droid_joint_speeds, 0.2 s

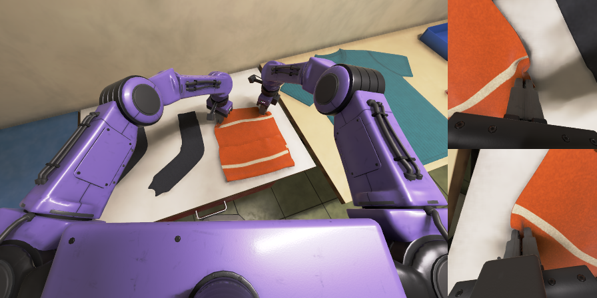R joints 99 0 13 50 0 -58 150, 631 -188 796, 1 0 -100, -85 53 0, 7. L joints 95 -12 31 48 -21 -63 24, 585 9 796, 1 0 -100, 53 85 0, 3. Torso joints 766. Base. Camera 111 -1 1461, 44 -1 -90, -2 -100 0

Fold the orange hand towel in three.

[0.06, 0.00, -0.01, 0.12, -0.02, 0.07, 0.00, 0.91, 0.02, -0.02, 0.00, 0.04, 0.00, 0.02, 0.03, 0.94, 0.000, 0.000, 0.000, 0.00]
